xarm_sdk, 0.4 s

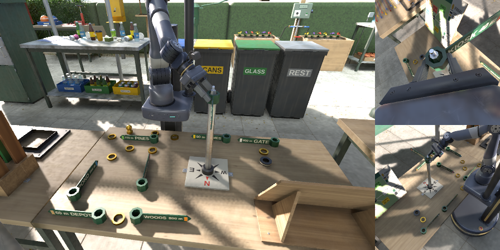R 443 301 407, 29 71 -64, 93 -38 -1, 48. Base. Camera 1164 308 729, -84 -11 -54, -13 99 0
arm.set_servo_cartesian([443.4, 301.2, 407.0, -179.3, -50.2, 67.4])
arm.set_gripper_position(370)
base.move(0.0, 0.0, 0.0)

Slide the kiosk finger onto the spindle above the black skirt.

arm.set_servo_cartesian([443.8, 300.6, 305.0, -179.5, -50.3, 67.4])
arm.set_gripper_position(273)
base.move(0.0, -0.1, 0.0)
